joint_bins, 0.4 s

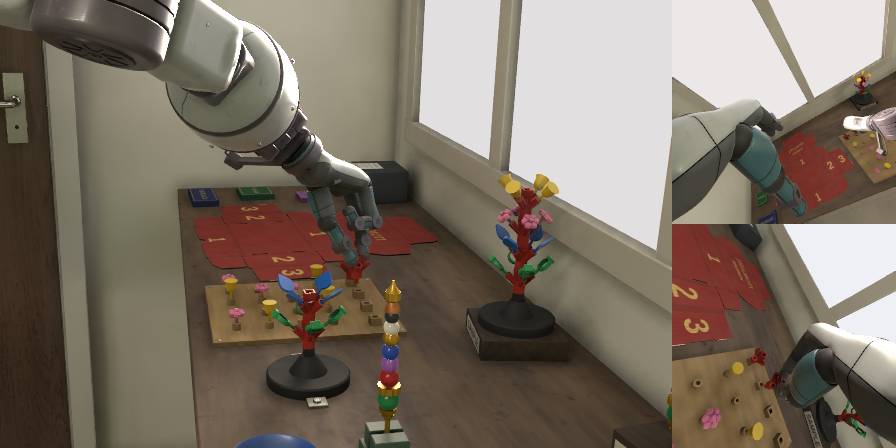R joints 97 27 -109 91 -149 49 -125, 808 -11 78, 26 -22 -94, 82 56 10, 0, tips 21 42 153, 24 70 155, 9 54 85. L joints 90 52 -37 121 67 -110 51, 611 251 537, 0 0 -100, -100 0 0, 119, tips 22 14 152, 30 -130 154, 6 -130 154. Torso joints 528. Camera 481 -1182 463, 23 93 -27, 97 -24 2

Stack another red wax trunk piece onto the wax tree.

131 137 136 149 127 181 164 1 128 128 128 128 128 128 128 128 126 128 128 128 128 128 128 128 255 128 128 128 128 128 128 128 128 128 128
